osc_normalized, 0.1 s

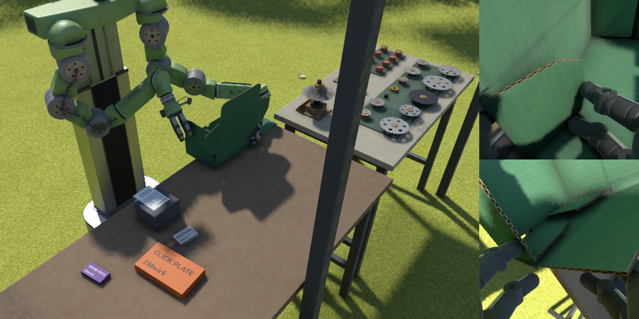R 379 52 884, 67 -13 -73, 62 -44 65, 57, tips 18 -43 150, 18 30 149, -18 28 149, -18 -29 149. L 522 276 810, 36 -85 -39, -93 -34 -10, 37, tips 19 27 146, 18 -26 147, -18 -25 147, -18 17 143. Base. Camera 1528 -985 2002, -49 60 -63, 77 64 1

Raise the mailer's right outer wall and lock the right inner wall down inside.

[0.016, 0.035, 0.006, 0.004, -0.029, 0.104, 0.25, -0.004, -0.062, 0.005, 0.000, 0.081, 0.018, 0.000, 0.086, 0.017, 0.000, -0.087, 0.017, 0.000, 0.000, 0.000, 0.000, 0.000, 0.000, 0.46, 0.000, 0.000, 0.000, 0.000, 0.000, 0.000, 0.000, 0.000, 0.000, 0.000, 0.000, 0.000, 0.000, 0.000, 0.000]
